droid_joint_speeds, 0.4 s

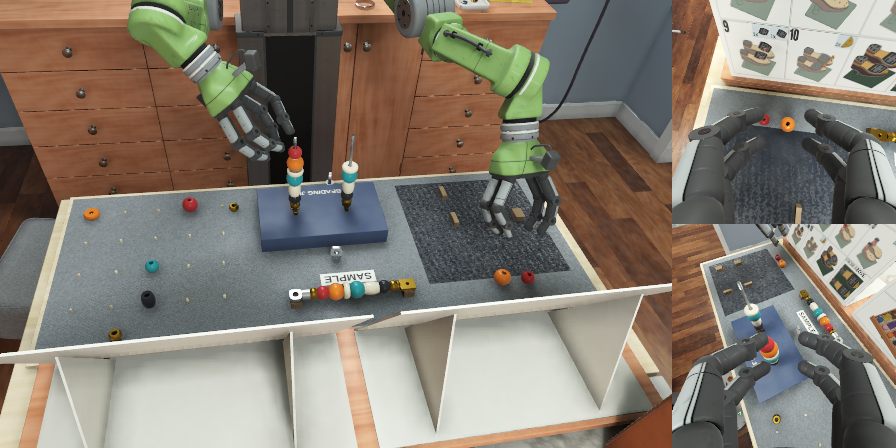R joints 8 -27 85 58 84 -120 71, 529 -85 221, 30 65 -70, 91 -42 0, 31, tips 18 -24 146, 18 23 147, -18 24 147, -18 -24 146. L joints 13 1 70 31 28 -81 106, 687 316 130, 54 5 -84, 10 -99 1, 42, tips 18 29 147, 18 -29 147, -18 -29 147, -18 29 147. Torso joints 799. Base. Camera 1249 -132 757, -69 16 -71, 16 99 6

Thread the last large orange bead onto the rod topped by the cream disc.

[0.24, 0.26, -0.32, -0.09, -0.49, 0.56, -0.07, 0.75, 0.000, 0.000, 0.000, 0.000, 0.000, 0.000, 0.000, 0.000, 0.000, 0.000, 0.000, 0.000, -0.15, 0.84, -0.65, -0.56, -0.36, 0.05, 0.70, 0.66, 0.000, 0.000, 0.000, 0.000, 0.000, 0.000, 0.000, 0.000, 0.000, 0.000, 0.000, 0.000, 0.000, 0.000, 0.000, 0.000]
